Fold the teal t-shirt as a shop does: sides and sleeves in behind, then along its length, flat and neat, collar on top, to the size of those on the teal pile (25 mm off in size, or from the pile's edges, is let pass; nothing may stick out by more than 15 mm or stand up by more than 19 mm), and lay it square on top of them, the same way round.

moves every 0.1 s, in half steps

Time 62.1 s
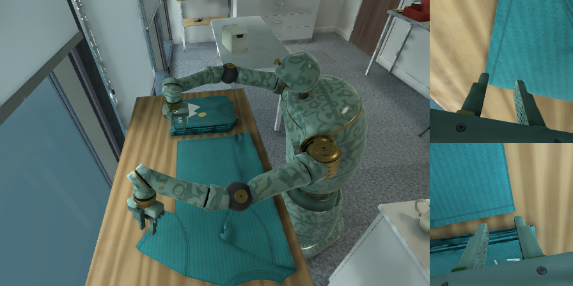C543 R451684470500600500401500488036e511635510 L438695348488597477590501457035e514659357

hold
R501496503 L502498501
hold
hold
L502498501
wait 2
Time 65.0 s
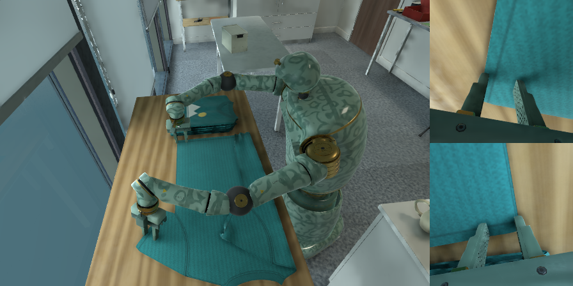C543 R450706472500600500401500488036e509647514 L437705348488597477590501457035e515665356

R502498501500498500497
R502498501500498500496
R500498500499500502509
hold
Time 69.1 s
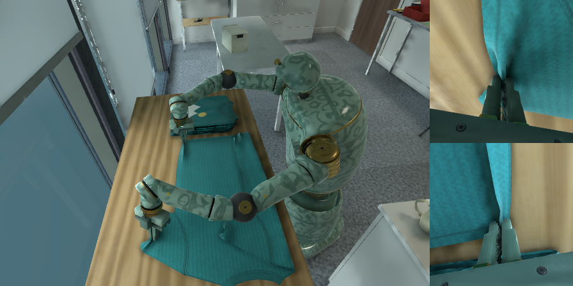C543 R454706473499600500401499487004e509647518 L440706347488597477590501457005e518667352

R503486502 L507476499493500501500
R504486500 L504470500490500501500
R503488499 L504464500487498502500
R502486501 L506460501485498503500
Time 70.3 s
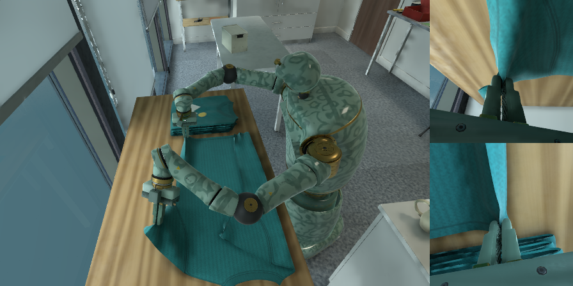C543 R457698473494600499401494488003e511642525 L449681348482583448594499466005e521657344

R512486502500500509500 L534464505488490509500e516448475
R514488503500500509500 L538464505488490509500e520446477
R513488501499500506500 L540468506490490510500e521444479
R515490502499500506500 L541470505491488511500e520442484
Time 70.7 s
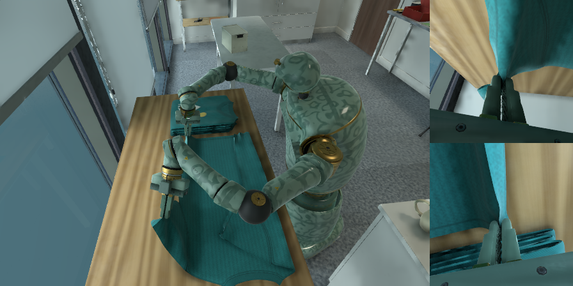C543 R459695473488599498402488488003e512641529 L457674349479577439596504472005e525646339

R515492502500500509500 L543474505492488510500e520440488
R514492503500500509500 L544474506492486510500e520440493
R515492502499500506500 L544478506492486510500e522444494
R514492503499500506500 L538482505494488510500e519446499
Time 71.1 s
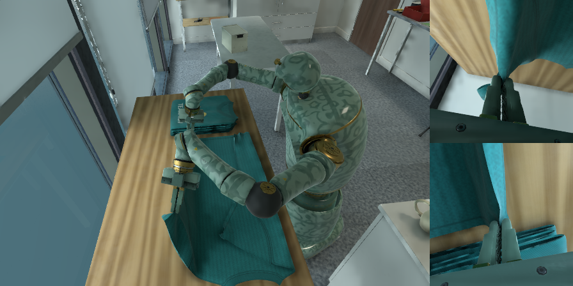C543 R462694474482598498402482488003e514640533 L466669350480571432598510481005e529634337

R513494501499500506500 L534486505496490507500e517454498
R511496501 L529490505497492505500e514464503
R506498501499500502500 L521492503498494503500e510474503
R504500500499498502500 L515496502499496502500e509482500
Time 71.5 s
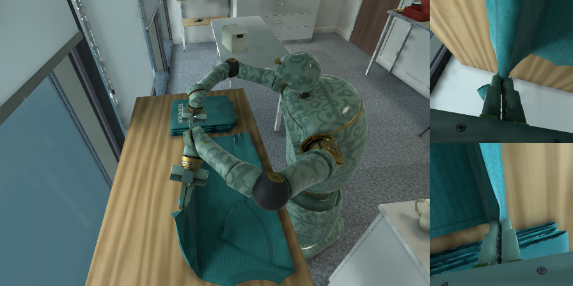C543 R464693474479598497403479488003e515640536 L472667351480568429598514486004e533626337

L509496500499498502500e503490502
R503496499501500503500 L504496500e502494501
hold
R502500501
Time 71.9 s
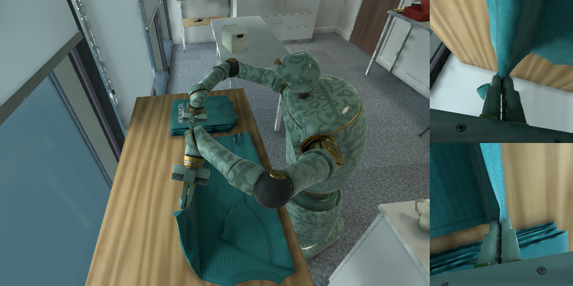C543 R464693474478597497403478487003e515640536 L473666351480568429598515487004e533625337

hold
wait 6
L502500501
R500500500
Re502496497 L500500500e499496502
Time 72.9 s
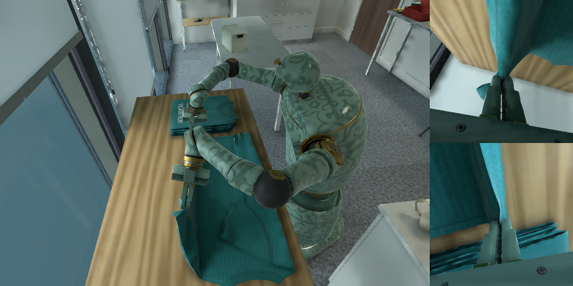C543 R464693474478598497403478487003e515640536 L473667351480568429598515487004e533625337

Re505492496 L500500500e499494502
Re506490497 Le501492503
R503502499e507490495 Le499494502
Re508488493 Le501492503
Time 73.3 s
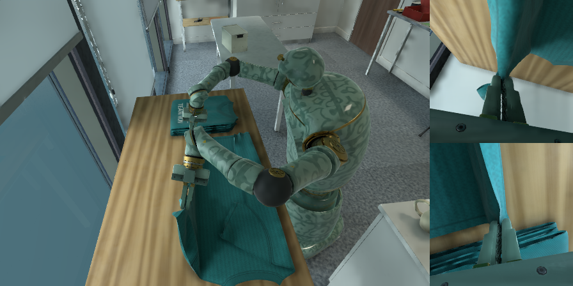C543 R464693474478598497403478487003e516638535 L472667351480568429598515487004e533623338

Re510486494 Le501490503
Re510486494 Le503490504
Re511484492 Le503488504
Re512482491 L503500499e503486506
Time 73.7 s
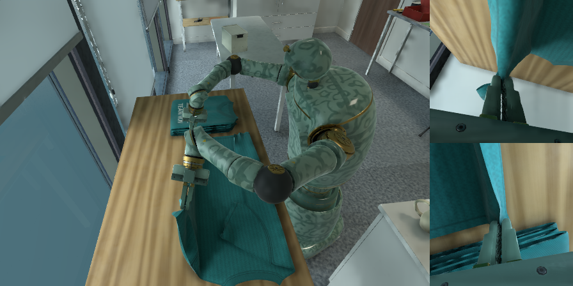C543 R464693474478598498403478487003e518635534 L472667351481568429598515487004e534621338

Re513482489 Le503486506
Re513482489 L503500499500500500500e503486506
Re513482489 Le502486508
Re513482489 Le504486509
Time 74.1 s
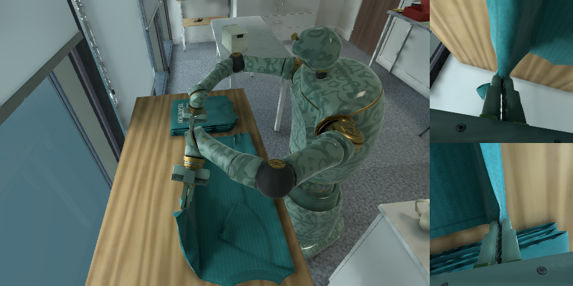C543 R464693474478598498403478487003e521631531 L473667351481568429598515488005e534618340

Re514482487 Le504484509
R503498499e514482487 Le504482509
Re512482486 Le504482509
Re512482486 L502498501e504484509
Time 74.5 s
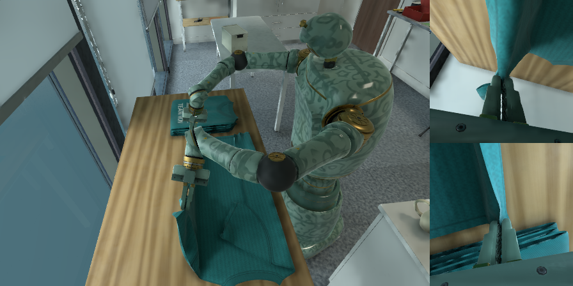C543 R464693474478598498403478487003e524627528 L472667351481568429598515488005e535614342

Re513484484 Le504484509
Re513482484 Le506482510
R503496499e514482483 L503498499e505482512
Re511484483 Le504484509
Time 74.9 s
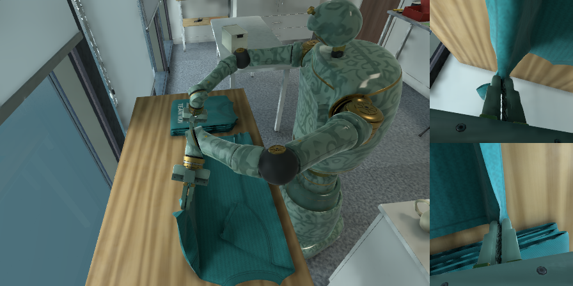C543 R464693474478598498403478487003e526623525 L473667351481568429598515487005e536610344

Re510488487 Le504486509
Re508492490 Le503490506
R500496500 L502496501
R500496500e503494495 L502496501e501494503
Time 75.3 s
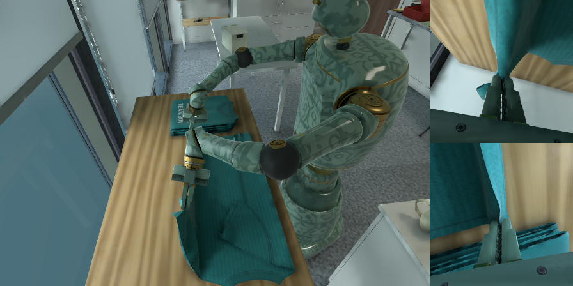C543 R464693474478598498403478487003e528621522 L473667351481568429598515487005e537608346

R500496500e502494497 Le501494503
Re502494497
hold
hold
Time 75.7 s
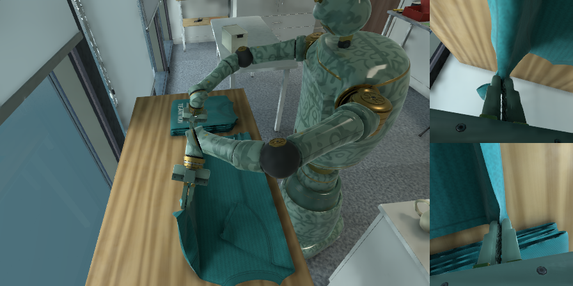C543 R464693474478598498403478487003e528620522 L473667351481568429598515487005e537607346

hold
hold
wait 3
R500500500498500499500 L504498500499498502500
L506498501
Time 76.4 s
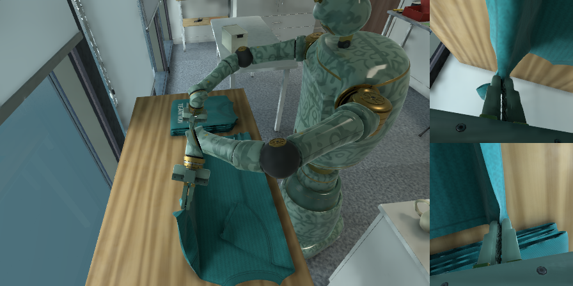C543 R464693474478598497403478487003e528621522 L473667351481568429598515488005e537607346

R504500500499500502500 L512496502498496503500
R506498501 L517494503498494503500
R508498502500500504500 L523494504499494506500
R510496503 L529494505498492508500
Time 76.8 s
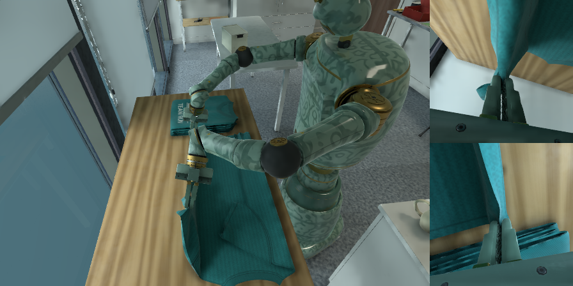C543 R465693474477597497404477488003e529621523 L476666352481566428598518491004e537606345

R512496502497500505500 L537494504498490508500
R513496501499500506500 L541496505498488508500
R515498502499500506500 L545498505497488510500
R515498502499500506500 L547500506499486511500
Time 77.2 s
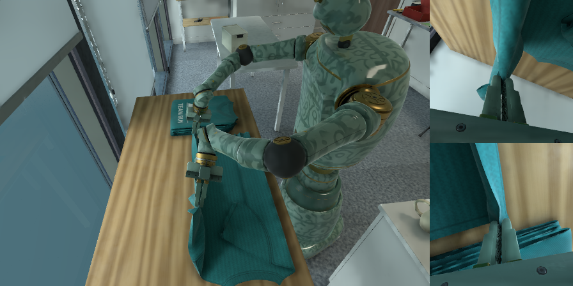C543 R468693474473596496405473488003e530620528 L484666353482564425597524498004e539603343

R514500503499500506500 L547502506500486512500
R515500502499500506500 L546504507500486512500
R515502502499500506500 L546508507501486510500
R515502502499500506500 L546510507503486511500
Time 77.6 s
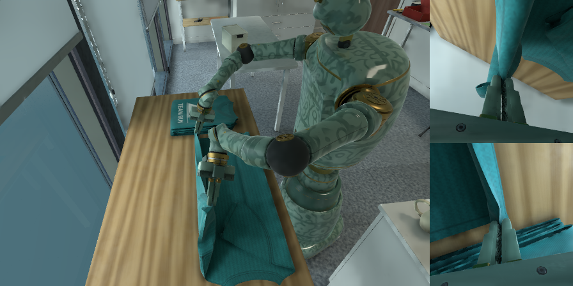C543 R471693475469595495406468488003e531621532 L494667354484563424594533507004e540600342

R514502503499500506500 L547514506503486511500
R514502503500500509500 L545514505503486511500
R515504502500500509500 L543516505503488511500
R513504501499500506500 L543520505505488512500
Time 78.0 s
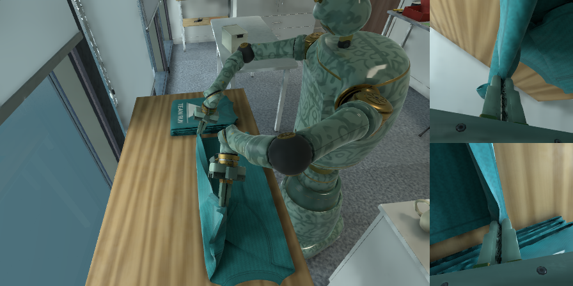C543 R474694475463593495408463488003e532621535 L503670355486563424590540517004e541599341

R512504502499500506500 L541522505507488513500
R513506501499500506500 L538524505508488511500
R513506501499500506500 L537526507508490511500
R512508502499500506500 L536530506508490511500
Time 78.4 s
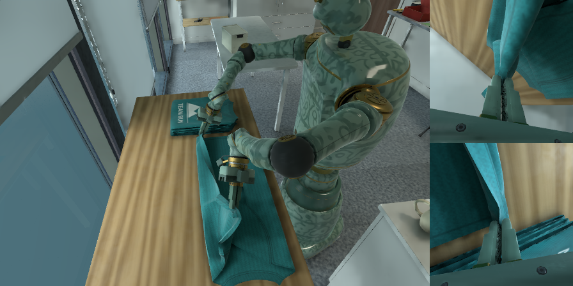C543 R476695475459591494410459489003e533623537 L511675356486566426584547526004e541600340

R512508502499500506500 L535532503508490511500
R511508501501500507500 L532532504509490512500e510526487
R511508501500500509500 L529534505511492513500e515536481
R511508501498500508500 L528536504511494513500e519544478
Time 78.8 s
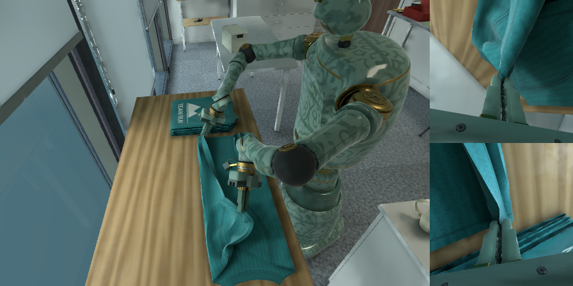C543 R478697476455589494411455489003e535624539 L517682357486569429579551534004e543605337

R511510501499500506500 L526538503509494512500e515538481
R506510501499500506500 L521538503509494512500
R506510501499500506500 L518538501512494511500
R506508501499500506500 L515534502513494510500
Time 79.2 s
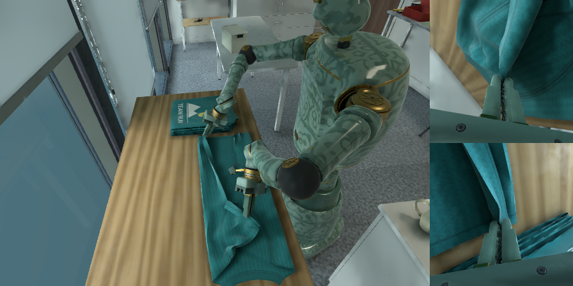C543 R480700476451587493414450489003e536627541 L522691358482573434571556542004e546612334

R507508499499500506500 L513532501512496507500
R504508500500500504500 L509528500510498506500
R503508502 L506524501509498505500
L506520501507498504500
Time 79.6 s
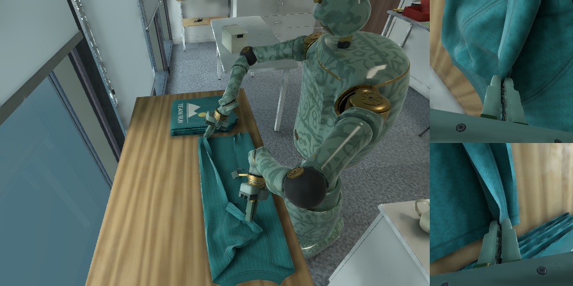C543 R481701476448585493416447489003e536628541 L524697358480577440568555549004e550616331

R502504501 L504514500505500503500
R502502501 L503510499503500502500
hold
hold
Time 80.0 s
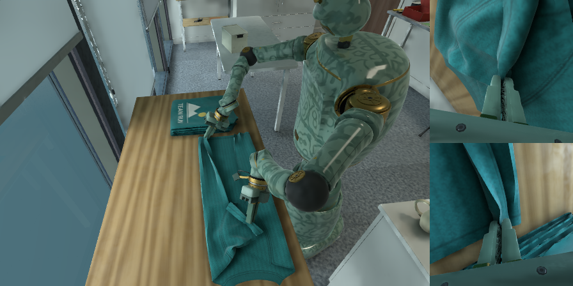C543 R481702476448585493416447489003e537629541 L525700358479578442567555550004e551618330

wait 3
L503500502500498500500
L504500505500496500500
L506500506500492500500
L506500506500490500500
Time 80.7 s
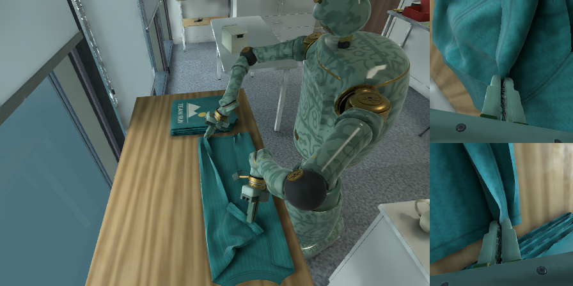C543 R481702476448585493416447489003e537629541 L526700359482579441565555553004e550618331

L508500507500490500500
L508500507500490500500
L508502507500488500500
L508502507500488500500
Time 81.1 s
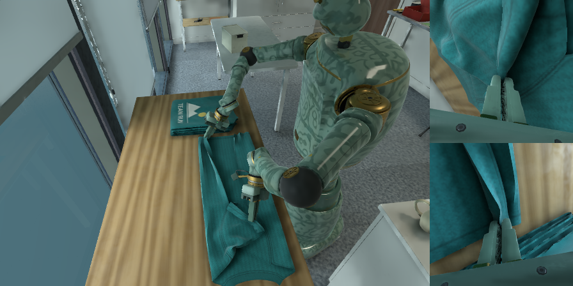C543 R481702476448585493416447489003e537629541 L527700360487579440560555558004e548618333

L508500507500492500500
L506500506500494500500
hold
hold
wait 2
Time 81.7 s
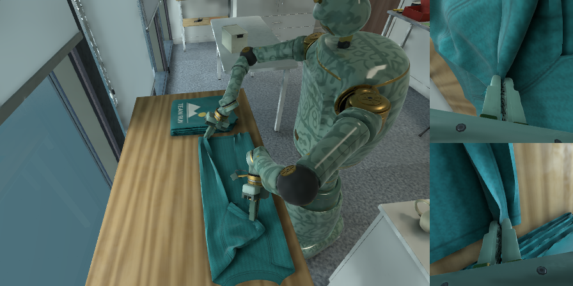C543 R481702476448585493416447489003e537629541 L528701361489579439558555560004e546618335

R503498499500500500510 L502496501500500500506
R504498500500500500517 L503496502500500500516
R504496500 L503496502
R504496500500500500510 L503496502500500500511
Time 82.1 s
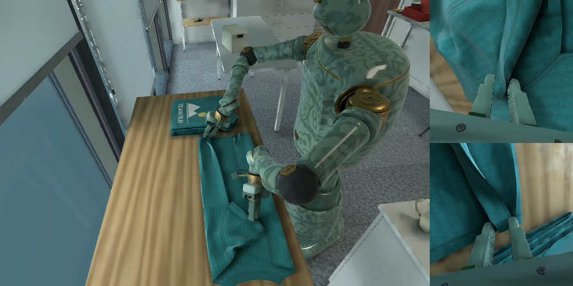C543 R482702476448585493416448489030e537628542 L528700361489579439558555560031e546618335

R504496500 L503494504
R505498503501500498503 L504494505
R507500504503500486500 L509496509
R508504502504500472503 L512496511
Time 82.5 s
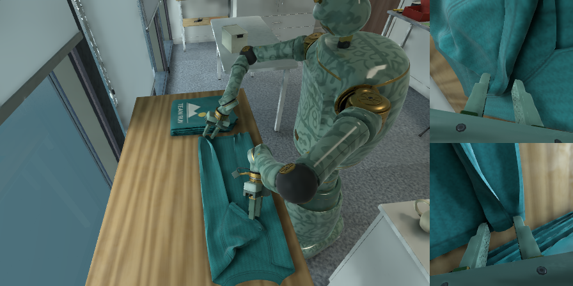C543 R483702477454589494412454489036e536627541 L530699363489579439558555560031e546617335

R509504500504500463500 L513496514
R512504500505500462503 L515496515500500500503
R511500501505500462500 L515496515
R511500501504500463500 L515496515
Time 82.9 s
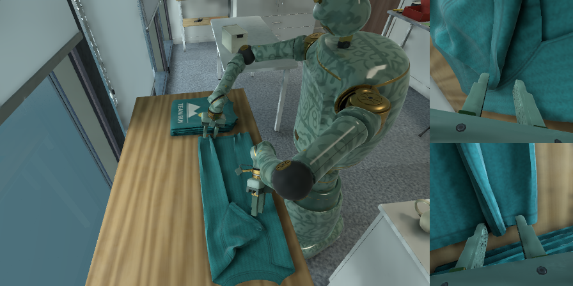C543 R485703477480598497403480488039e533624536 L532698366489579439558555560034e544617337

R513500501505500471500 L513498514
R520502502504500477500 L513496514502500501500
R523504504502500480500 L511490509509496500500
R523504504503500483500 L506486501516492500503
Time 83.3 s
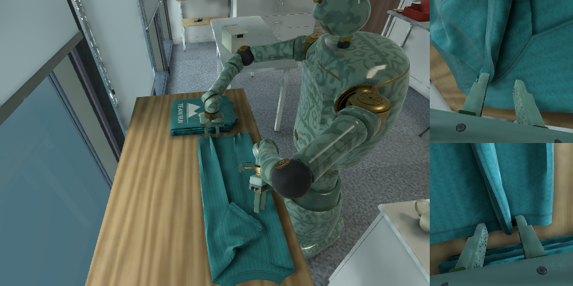C543 R488703477495600499401495487039e531623532 L535697368489580441558553562034e543616338

R521504503501500489500 L504484497519490499500
R522500501 L504484497521490500500
R525500505 L504482497521490500500
R525500505 L504482497521490500500
